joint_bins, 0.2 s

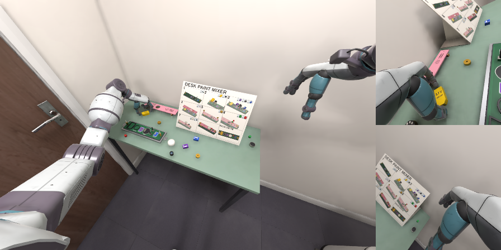R joints 78 67 -35 128 -116 92 -132, 616 -318 371, 0 0 -100, 100 0 0, 119, tips 21 -14 152, 30 130 154, 6 130 155. L joints 62 30 -5 61 59 -84 -62, 835 434 23, 0 1 -100, -60 80 1, 40, tips 22 -16 153, 22 -100 154, 8 -54 93. Torso joints 484. Base. Head 9 48. Camera 192 12 646, 67 11 -74, 16 -99 0

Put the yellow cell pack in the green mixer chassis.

128 128 128 128 128 128 128 255 128 128 128 128 128 128 128 128 128 128 128 128 127 128 129 127 86 128 128 128 128 128 128 128 128 128 128 128 128 128 128 128
